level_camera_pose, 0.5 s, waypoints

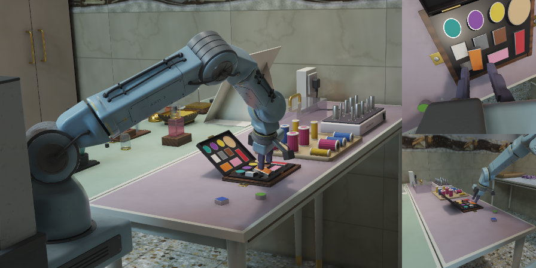R 148 522 1813, -5 93 37, 60 -27 75, 31. Camera 1375, -1 23 97, 100 5 0
R537631703495593537560473575031

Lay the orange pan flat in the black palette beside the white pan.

R537635706494592538561473575031
